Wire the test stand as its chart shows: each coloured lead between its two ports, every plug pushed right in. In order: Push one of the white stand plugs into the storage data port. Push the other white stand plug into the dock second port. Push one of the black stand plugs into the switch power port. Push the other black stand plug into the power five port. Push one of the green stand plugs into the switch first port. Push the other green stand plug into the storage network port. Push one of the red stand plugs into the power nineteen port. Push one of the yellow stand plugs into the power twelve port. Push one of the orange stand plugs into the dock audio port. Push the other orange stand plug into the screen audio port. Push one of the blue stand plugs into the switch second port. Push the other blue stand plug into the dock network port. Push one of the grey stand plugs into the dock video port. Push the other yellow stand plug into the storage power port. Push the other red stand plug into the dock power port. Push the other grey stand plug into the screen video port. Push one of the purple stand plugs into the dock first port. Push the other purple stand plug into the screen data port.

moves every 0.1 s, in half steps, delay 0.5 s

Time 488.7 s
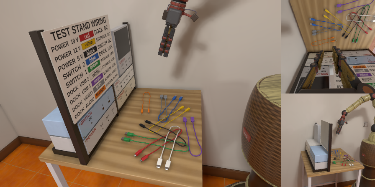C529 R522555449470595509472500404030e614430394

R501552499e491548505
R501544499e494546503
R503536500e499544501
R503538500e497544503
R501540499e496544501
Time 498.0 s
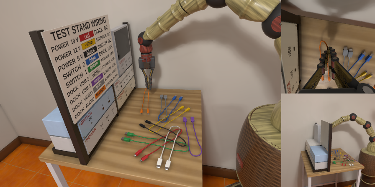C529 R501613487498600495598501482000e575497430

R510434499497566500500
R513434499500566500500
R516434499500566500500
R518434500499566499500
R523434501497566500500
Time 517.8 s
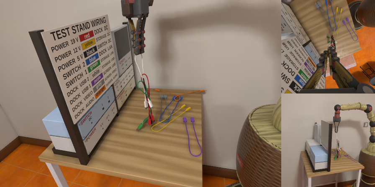C529 R493543423497600496569499427003e595470393

R492500524501530501500
R496498514500518500500
hold
hold
R503496497
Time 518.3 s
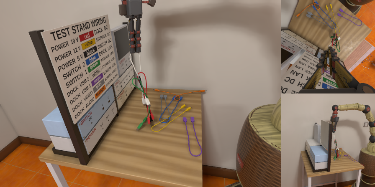C529 R489544432495600498529499404003e591472396

hold
hold
hold
hold
hold
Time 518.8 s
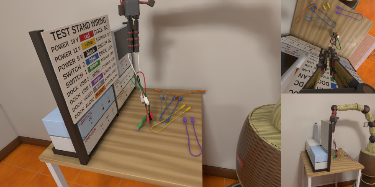C529 R488544433495600498521499402003e590473397

hold
hold
hold
hold
hold
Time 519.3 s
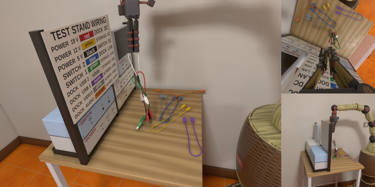C529 R488544433495600498521499402003e590473397

hold
hold
hold
hold
hold
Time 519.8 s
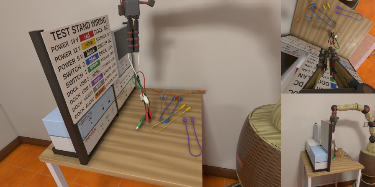C529 R488544433495600498521499402003e590473397

hold
hold
hold
hold
hold
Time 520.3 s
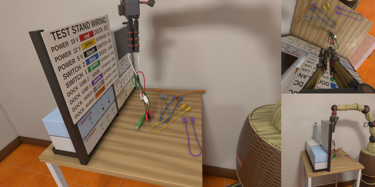C529 R488544433495600498521499402003e590473397

hold
hold
hold
hold
hold
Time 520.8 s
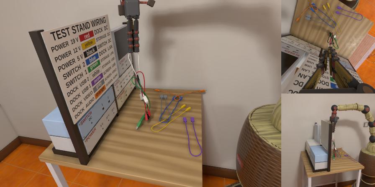C529 R488544433495600498521499402003e590473397

hold
hold
hold
hold
hold
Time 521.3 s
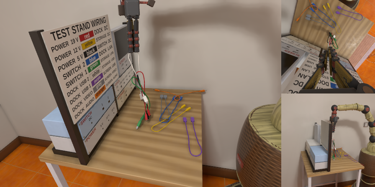C529 R488544433495600498521499402003e590473397

hold
hold
hold
hold
hold
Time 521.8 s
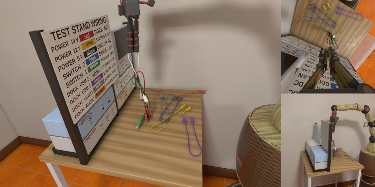C529 R488544433495600498521499402003e590473397

hold
hold
hold
hold
hold
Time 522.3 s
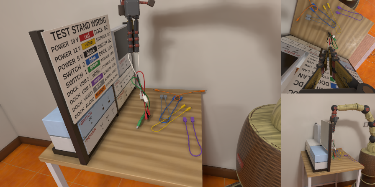C529 R488544433495600498521499402003e590473397

hold
hold
hold
hold
hold
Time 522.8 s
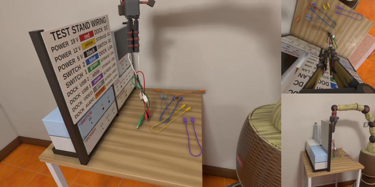C529 R488544433495600498521499402003e590473397

hold
hold
R504486502500502500500
R508476503500506500500
R512464505501508501500
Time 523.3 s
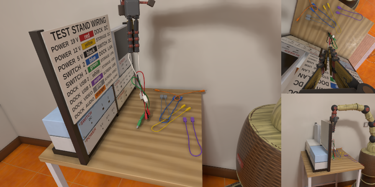C529 R488544433495600498521499402002e590473397

R515458508500510503500
R519450512500512503500
R523450520500516503500
R527456530501518501500
R529462536500518503500
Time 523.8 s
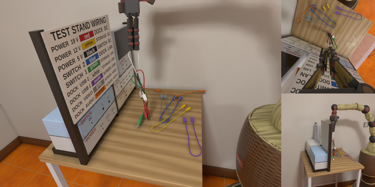C529 R489541434495600498519499402002e591473397

R532468539500518503500
R533474540501518501500
R532480539501516501500
R526484535501512501500
R524488530501508501500
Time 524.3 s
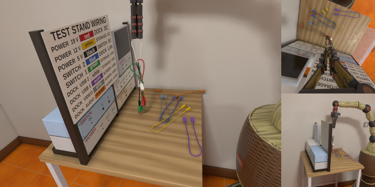C529 R495529440492600499504500400002e596470397

R520492525500506500500
R512494513500504500500
R505496503
hold
hold
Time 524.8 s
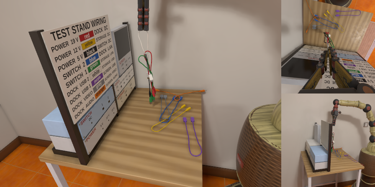C529 R501525449490599501492500400002e600469399

hold
hold
hold
hold
R504498499500514500500
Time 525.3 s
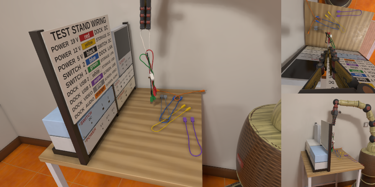C529 R503525452490599501490500400002e601469399

R506500500500530500500
R506500500500542500500
R506500500500548500500
R506500500500554500500
R504500502501556501500
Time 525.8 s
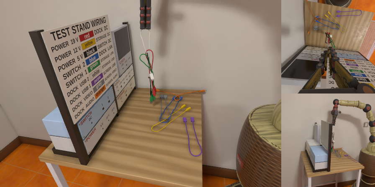C529 R503525452490599501487500401002e601469399

R504500502501556501500
R504500499500554500500
R504502499500552500500
R504502502500550500500
R505502503499546501500
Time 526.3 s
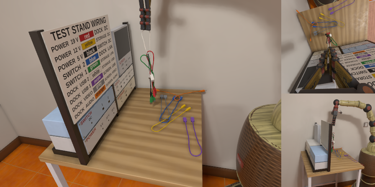C529 R504526453491599505450500413002e601468398

R504502502499540501500
R499514499500524500500
R490528495
R478540493
R468542494
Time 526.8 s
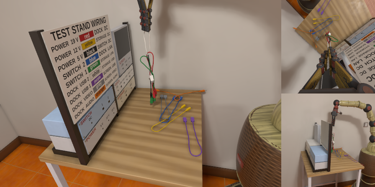C529 R505527454495599509414500449002e601469398

R463538495
R461534495
R458530495
R458532492
R458532489
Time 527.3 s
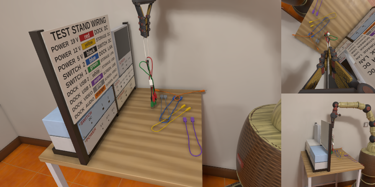C529 R500536453496599510409500459002e597470399

R461532484
R467532475
R475530466
R481530458
R487530453
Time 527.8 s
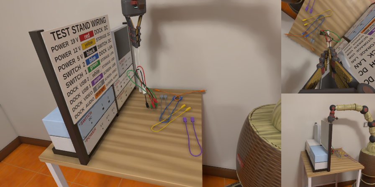C529 R489545452496599510409501459002e587475401

R489532443499490501500
R488536433499480501500
R487542423499468499500
R489548419499462499500
R492554419497456500500
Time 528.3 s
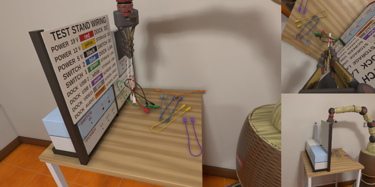C529 R482554443496599510409500458002e583477399

R493556420497454500500
R496556423497452500500
R499560426499450499500
R501562429499450499500
R504564429497450497500
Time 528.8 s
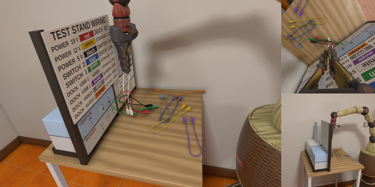C529 R478565426494599508422501438002e583477394

R507564430497452497500
R508568431499454499500
R511568431499458499500
R515568433499462499500
R518570436499472501500
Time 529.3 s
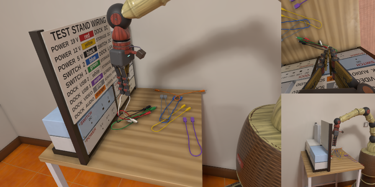C529 R477583405494600504460501408002e580479387

R522572438499482501500
R525572440
R526572442
R523568447
R521560454
